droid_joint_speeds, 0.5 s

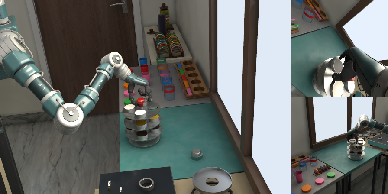R joints 30 39 -33 112 19 -90 36, 548 -204 970, -1 -18 -98, 100 -4 0, 38, tips 15 10 125, 15 83 126, 7 43 74, -10 40 64, -22 39 59. Torso joints 785. Base. Camera 125 -1631 1745, 26 85 -46, 94 -34 -9

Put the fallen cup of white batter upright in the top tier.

[0.10, -0.01, 0.01, 0.02, 0.05, -0.11, -0.05, 0.61, 0.000, 0.000, 0.000, 0.000, 0.000, 0.000, 0.000, 0.000, 0.000, 0.000, 0.000, 0.002, 0.000, 0.000, 0.000, 0.000, 0.000, 0.000, 0.000]
